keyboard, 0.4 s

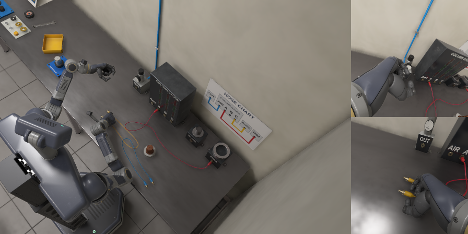R -292 1609 814, -35 89 29, 67 2 74, 14, tips 17 27 106, 18 68 108, 6 43 74, -10 40 66, -21 39 59. L -236 1372 977, 75 50 -44, -51 0 -86, 10, tips 17 -29 107, 17 -65 108, 7 -43 74, -10 -40 66, -21 -39 59. Base. Camera 1607, 9 88 47, 99 -10 0

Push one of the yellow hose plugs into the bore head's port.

R> a1 f4 w1 x1
